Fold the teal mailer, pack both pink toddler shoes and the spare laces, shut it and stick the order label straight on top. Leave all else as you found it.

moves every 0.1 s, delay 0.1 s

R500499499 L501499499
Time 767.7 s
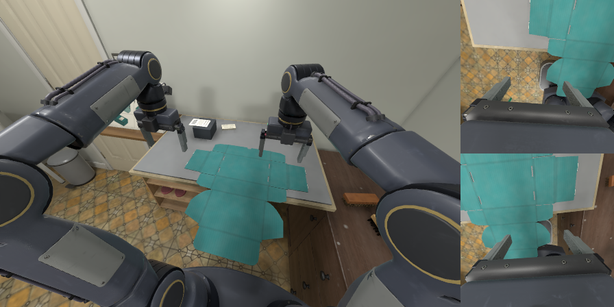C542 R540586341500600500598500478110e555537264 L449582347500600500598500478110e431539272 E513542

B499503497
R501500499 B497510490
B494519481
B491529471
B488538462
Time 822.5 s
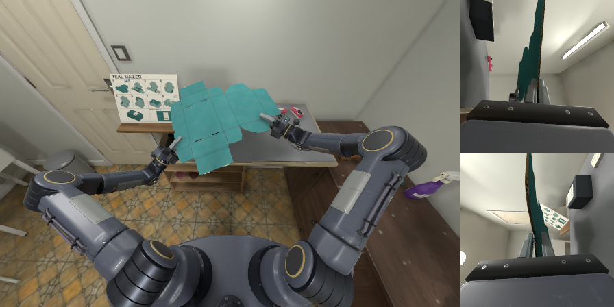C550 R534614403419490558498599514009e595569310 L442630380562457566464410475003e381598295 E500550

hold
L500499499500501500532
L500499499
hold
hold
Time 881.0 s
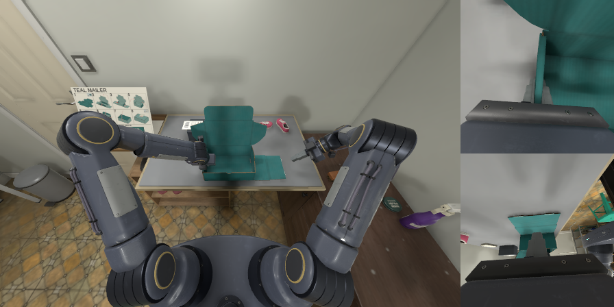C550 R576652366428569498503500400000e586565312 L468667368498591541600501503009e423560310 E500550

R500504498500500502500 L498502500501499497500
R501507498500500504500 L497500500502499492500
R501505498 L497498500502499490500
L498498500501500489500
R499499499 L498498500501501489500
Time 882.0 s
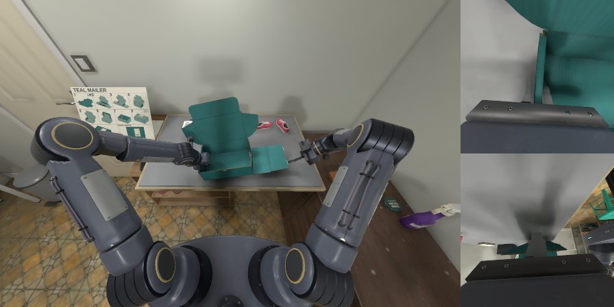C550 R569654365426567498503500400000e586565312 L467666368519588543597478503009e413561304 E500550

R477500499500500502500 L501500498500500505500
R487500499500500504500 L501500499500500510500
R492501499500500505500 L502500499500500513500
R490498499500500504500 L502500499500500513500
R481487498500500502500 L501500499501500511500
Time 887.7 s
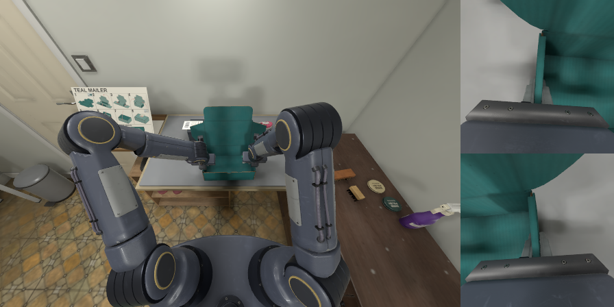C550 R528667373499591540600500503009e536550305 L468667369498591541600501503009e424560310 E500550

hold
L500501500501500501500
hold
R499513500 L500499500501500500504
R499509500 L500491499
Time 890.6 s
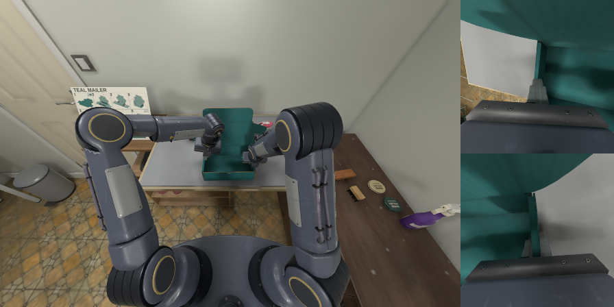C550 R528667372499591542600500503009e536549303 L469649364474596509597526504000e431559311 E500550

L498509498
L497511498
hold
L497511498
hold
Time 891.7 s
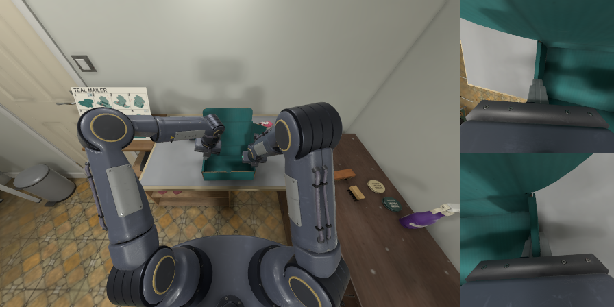C550 R528667373499592540600500503009e536549305 L468650365474596510596526505000e431559313 E500550

L496506496501500498519
L497493495504501495540
L496484493509501491500
L496478492512502488500
L496481492512502489500
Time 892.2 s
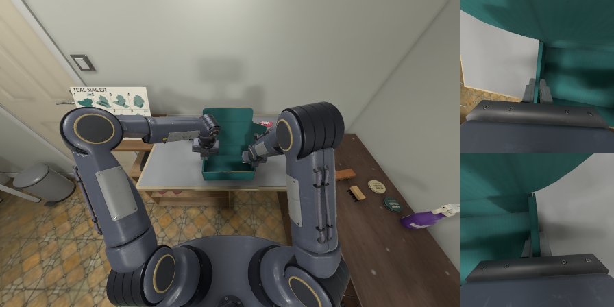C550 R528667372499591541600500503009e536549303 L468648363478597514598521505010e427555306 E500550

L497487493510502491500
R501500499 L499493496506501494500
hold
hold
hold
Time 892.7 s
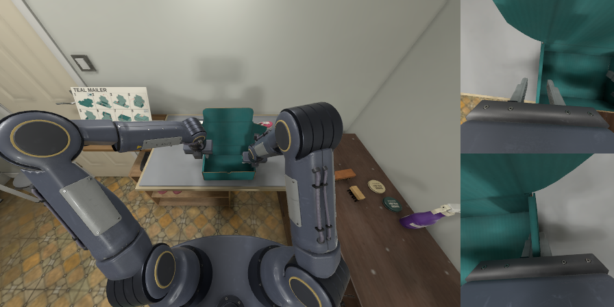C550 R528666373499591542600500503009e536549304 L467641361494595531600505504040e420549294 E500550

L500500498
R500500498 L499500498 B501499500
R499500497 L498499497
R498500496 L498499497 B503498500
R496500495 L497499495 B504496500
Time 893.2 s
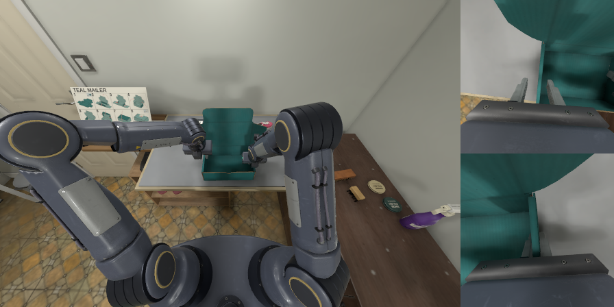C550 R528667372499591542600500503009e535549303 L466641360494595531600505504040e420549294 E500550

R496500496 L496500495 B504495500
R495499495 L496500494 B505495500
R495499493 L495499492 B506495500
R494500493 L494500492 B507494500
R493500492 L493500492 B508493500
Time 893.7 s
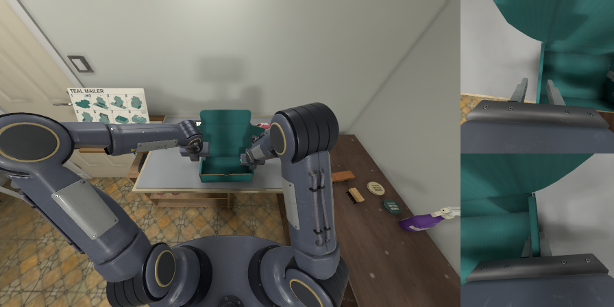C550 R525667369499591542600500503009e533548301 L463641357494595531600505504040e418548291 E500550

R492500491 L493499491 B508492500
R492499491 L492499490 B509491500
R491499490 L492499489 B509491500
R491500489 L491500489 B510490500
R491500489 L491499489 B511490500
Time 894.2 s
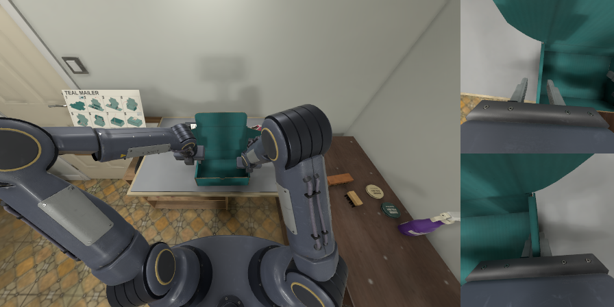C550 R520667364499591542600500503009e528547298 L459641353494595531600505504040e416546285 E500550

R491500488 L491499488 B511490500
R490500489 L490500488 B511489500
R489500487 L489499487 B512488500
R490500487 L490499487 B512488500
R490500487 L489499487 B512489499
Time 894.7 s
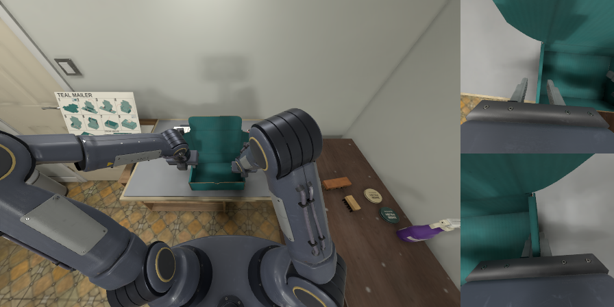C550 R515667358499591542600500503009e522547293 L453641347494595531600505504040e415543277 E500550

R489500487 L489500486 B512489500
R489500487 L489500486 B512488500
R489500487 L489499487 B512488500
R490500488 L490499487 B512488500
R490500487 L489499487 B513488500
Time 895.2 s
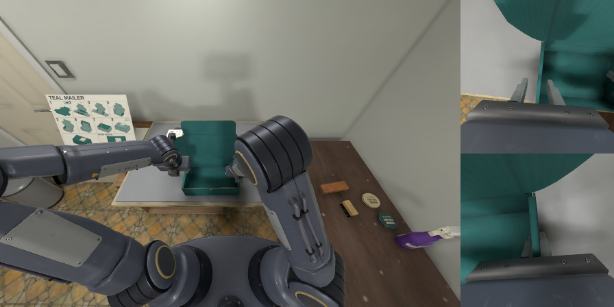C550 R508667351499591542600500503009e516546287 L447641340494595531600505504040e415540268 E500550

R490500488 L490500488 B512489500
R490499488 L489500487 B512489500
R490499489 L490499487 B511489500
R491500489 L491499488 B511489500
R491500489 L491499489 B510490500
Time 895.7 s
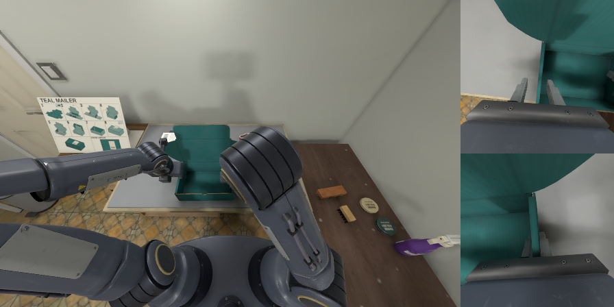C550 R503666346499591542600500503009e512546281 L442641334494595531600505504040e418538260 E500550

R492500489 L492499490 B510491500
R492500490 L492499489 B510491499
R492500491 L493499490 B509491500
R493500492 L493499491 B508492500
R494499492 L494500491 B507493500
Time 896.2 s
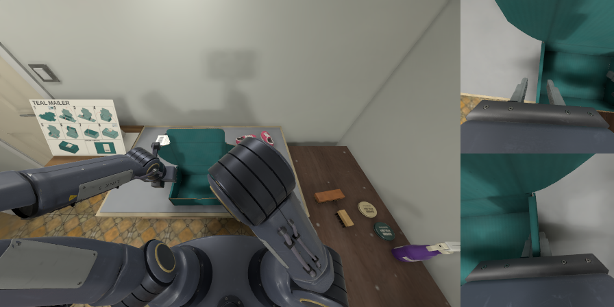C550 R498667340499591542600500503009e508546276 L437641328494595531600505504040e421536252 E500550

R495500493 L494500492 B506494500
R495500493 L495499493 B506494500
R496500494 L497499494 B505495500
R497500495 L498499495 B504496500
R498500496 L498499496 B503497500
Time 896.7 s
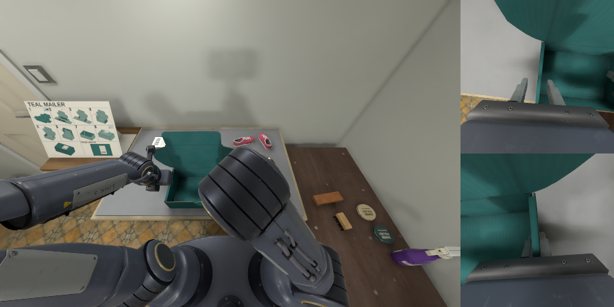C550 R495667337499591542600500503009e506547272 L434641325494595531600505504040e424535248 E500550

R499500497 L498499496 B503498500
R500500498 B502498500
hold
L501499499
hold
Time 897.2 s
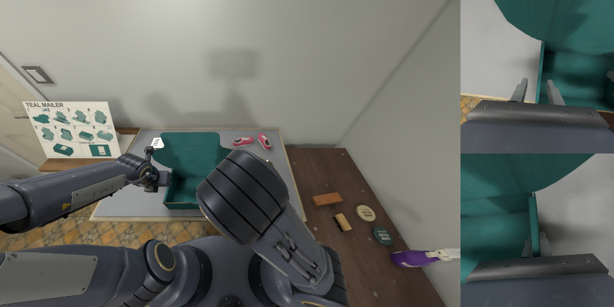C550 R494667336499591541600500503009e505547271 L433641324494595531600505504040e426535247 E500550

hold
hold
R506499506500500500500
R511499513
R516500521
R519500525
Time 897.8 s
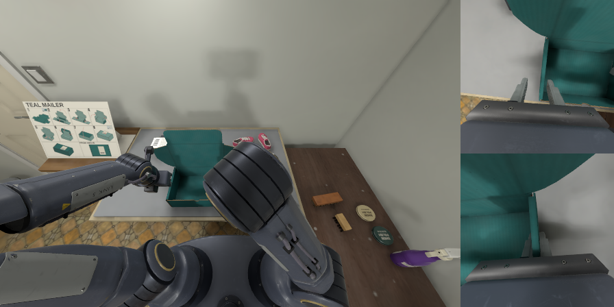C550 R497667340499591541600500503009e507547274 L433641324494595531600505504040e426535247 E500550

R521499527
R521498528 L500499501500498500531
R521499527 L493499510498491499500
R520499526 L485499522496482498538
R516499522 L478498536496474497500
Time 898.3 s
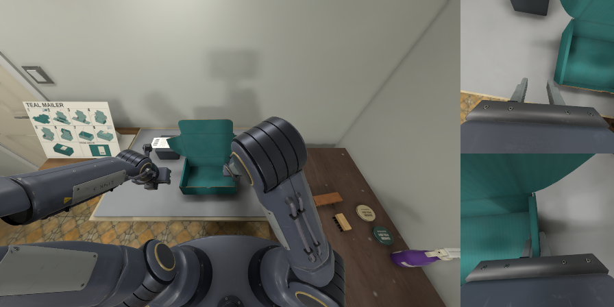C550 R507667355499591541600500503009e516547288 L430641328492596528599504514040e424535250 E500550

R512499516501500500515 L474497546496470497500
R507499509 L474495551498471499500
R503497501500501500528 L477493554500475501500
R500486495 L480491556502480503500
R501473490501500500533 L483490557503483504500
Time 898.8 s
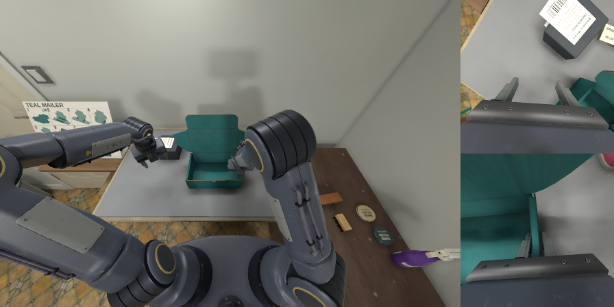C550 R512666361499591541600500503027e521548294 L417639354483597518580503560078e412543273 E500550

R505460486502497500500 L484489557504485505500
R510455485502494499527 L484489557504485505500
R520457489503489498500 L486489556504485505500
R530463496503482498515 L489491555503485504500
R536474507502476496500 L500497548502483500500
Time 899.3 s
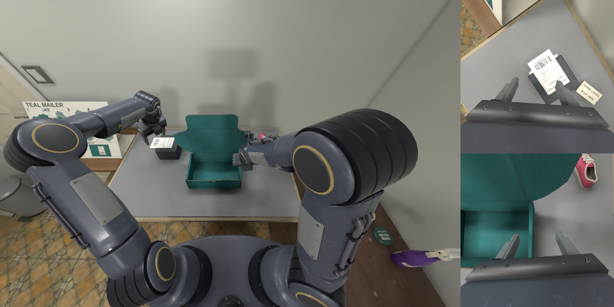C550 R517644355494589545599498516081e535536278 L407634385471594516559505581078e412556298 E500550

R539481518502471494500 L511502543502481496500
R534488528500469492500 L523509533502479491500
R527493534497469490500 L533514523501478487500
R521498542494467487500 L541519519501476484500
R517502550492465484500 L548522518500474481500
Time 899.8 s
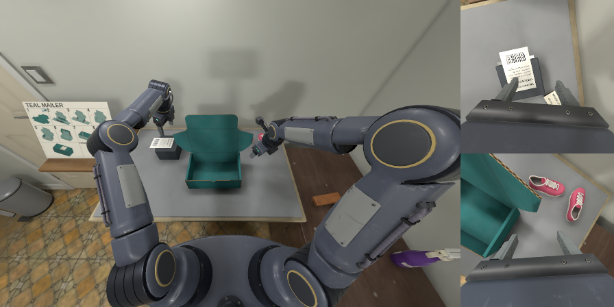C550 R533637367484591539579488561082e564537284 L415637403479597507527499596078e422575320 E500550

R514505555491463482500 L553525518500472480500
R512506554491464483500 L552525517500472480500
R505507549492466483500 L546520513500476482500
R494509544493466483500 L537516510500480485500
R479512537494468484500 L524511506501487490500
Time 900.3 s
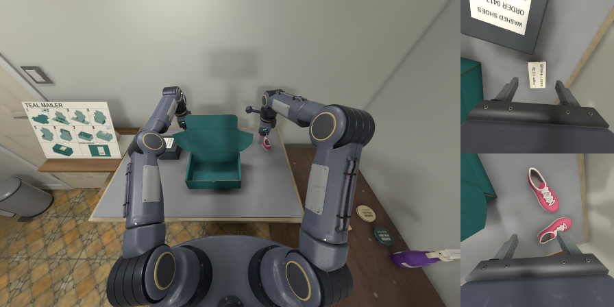C550 R539640397498599513513487598082e560556313 L443651413513599505474499596078e433594331 E500550

R464515531494469484500 L511505502
R459515522496473486500
R464512514498479489500 L500499498500500500500
R475508508499486493500 L501498497
R489504502
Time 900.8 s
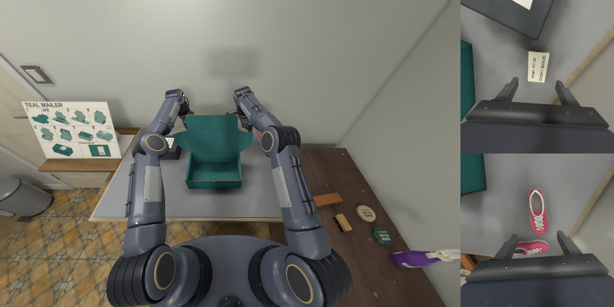C550 R521648410518598508463499593082e538583330 L447653415519598507465500594078e434596332 E500550

R499500499500499499500
hold
hold
hold
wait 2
R502499497 L502499496
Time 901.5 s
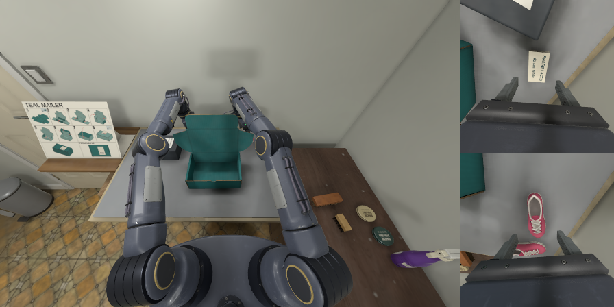C550 R520649410519598508460500592082e534588331 L447653415519598507466500594078e434596332 E500550

hold
hold
hold
L500509498
L500519498500501500500
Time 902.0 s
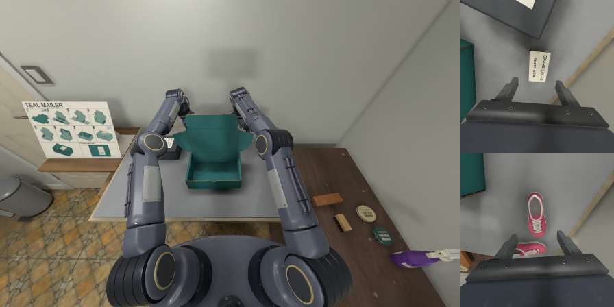C550 R520648410519598508460500592082e534588331 L448653414519598507465500594078e434596331 E500550

L500527498
L500529498
L500525498
L500516498
L501508498
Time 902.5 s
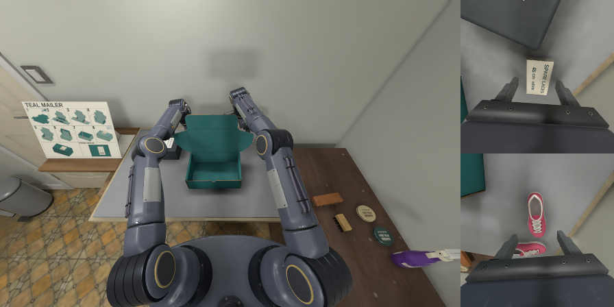C550 R520649410519598508460500592082e534588331 L447666414519598507466500594078e432601332 E500550

hold
hold
L500498498500500500460
L500499498500500500460
L501499498500500500460
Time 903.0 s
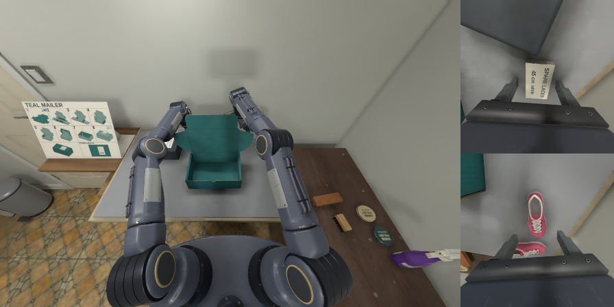C550 R520648410519598508460500592082e534588331 L447669415519598507466500594078e432602332 E500550

L501499498501500500460
L501499498501500500471
hold
L501498497
L501489492
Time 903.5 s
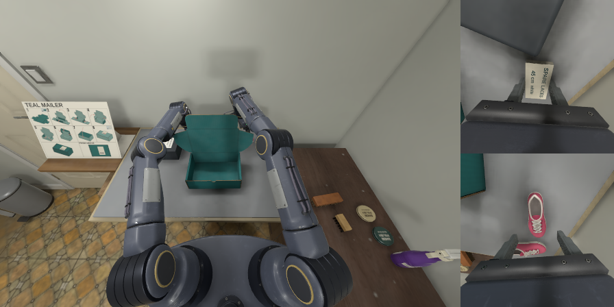C550 R520648410519598508460500592082e534588331 L447669415519598507466500594047e431602332 E500550

L502478485
L502467476500500500500
L502464472
L502475480
L502490492
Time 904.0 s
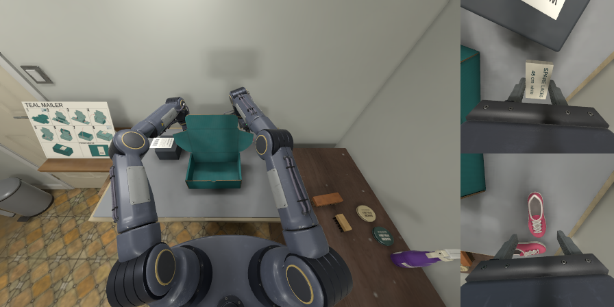C550 R520648410519598508460500592082e534588331 L448657406519598508466499594046e422587325 E500550

L501499499
hold
hold
hold
hold
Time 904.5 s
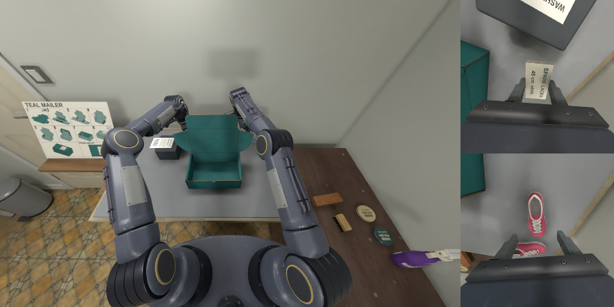C550 R520648410519598508460500592082e534588331 L448654404519598507466500594046e421585324 E500550

L500498500
hold
hold
hold
R502509498 L491491493500499501500
R503520498500499500500 L480482487501498503500
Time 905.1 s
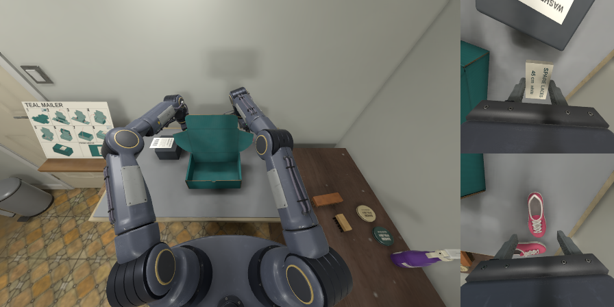C550 R520649410519598508460500592082e534588331 L448654404519598507466500594046e421585324 E500550

R503528498 L468473481502497504500
R503531499 L461467476502496504500
R502527499 L457464474502496505500
R501518499501499500460 L460466473501495505500
R501509498501499500460 L466472467502492504500
